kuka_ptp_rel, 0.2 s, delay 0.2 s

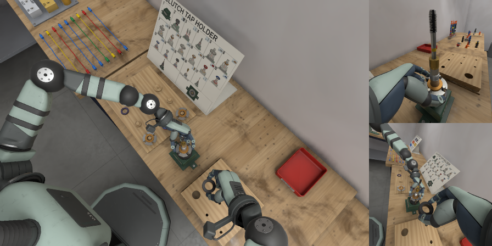R joints 170 66 38 107 54 -50 -55, 403 -253 270, -25 37 -90, 83 56 0, 17, tips 13 19 104, 12 59 105, 5 38 53, -8 37 47. L joints 112 18 53 92 0 -22 -23, 472 -101 91, -49 -50 -71, -72 69 0, 35, tips 13 -7 105, 13 -72 105, 6 -37 53, -8 -36 47. Torso joints 638. Base. Camera 325 -253 847, 28 26 -93, 63 -77 -3

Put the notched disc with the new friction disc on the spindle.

R: GRIP(2.2)
L: PTP_REL {A1 -0.49, A2 -0.01, A3 -0.30, A4 -0.11, A5 -0.29, A6 0.19, A7 -0.41}
L: GRIP(19.2)
